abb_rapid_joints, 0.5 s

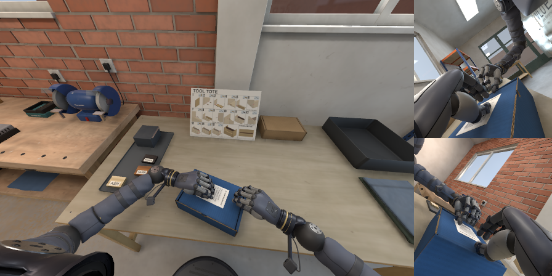R joints -2 53 -40 121 -31 19 66, 360 -52 95, 32 73 -61, 24 56 79, 10, tips 15 35 124, 21 60 125, 4 60 125, -13 60 121, -27 63 109. L joints 8 40 -30 104 -52 61 90, 363 59 93, -5 -79 -61, 4 61 -79, 8, tips 16 -37 124, 21 -60 126, 4 -61 126, -13 -60 122, -27 -63 109. Torso joints 720. Base. Head 11 43. Camera 130 17 617, 72 14 -68, 20 -98 0
T_ROB_R: MoveAbsJ [-1.7,52.8,-39.9,121.4,-30.9,19.2,66.0], vmax, fine, tool0;
T_ROB_R: g_MoveTo 10.2;
T_ROB_R: Set_thumb [14.9,35.0,124.2];
T_ROB_R: Set_index [21.1,60.0,125.4];
T_ROB_R: Set_middle [4.1,60.5,125.1];
T_ROB_R: Set_ring [-12.9,60.4,121.5];
T_ROB_R: Set_little [-27.2,63.1,108.9];
T_ROB_L: MoveAbsJ [8.0,40.1,-30.1,104.4,-52.3,61.4,89.9], vmax, fine, tool0;
T_ROB_L: g_MoveTo 8.3;
T_ROB_L: Set_thumb [15.6,-37.0,123.5];
T_ROB_L: Set_index [21.0,-60.1,125.7];
T_ROB_L: Set_middle [4.1,-60.6,125.6];
T_ROB_L: Set_ring [-12.7,-60.4,121.8];
T_ROB_L: Set_little [-27.4,-63.0,108.8];
Set_torso [719.7];
Set_base [0.0,0.0,0.0];
Set_head [11.5,43.1];

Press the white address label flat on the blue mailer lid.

T_ROB_R: MoveAbsJ [-1.6,52.7,-40.2,120.8,-31.1,19.2,66.0], vmax, fine, tool0;
T_ROB_R: g_MoveTo 33.7;
T_ROB_R: Set_thumb [14.9,10.9,126.3];
T_ROB_R: Set_index [21.1,59.9,124.9];
T_ROB_R: Set_middle [4.1,60.6,124.9];
T_ROB_R: Set_ring [-12.9,61.1,121.5];
T_ROB_R: Set_little [-27.3,63.0,108.9];
T_ROB_L: MoveAbsJ [7.7,42.2,-27.1,101.6,-49.3,65.8,88.2], vmax, fine, tool0;
T_ROB_L: g_MoveTo 21.8;
T_ROB_L: Set_thumb [13.6,-23.0,125.5];
T_ROB_L: Set_middle [4.0,-60.5,125.6];
T_ROB_L: Set_little [-27.5,-63.0,108.9];
Set_torso [718.3];
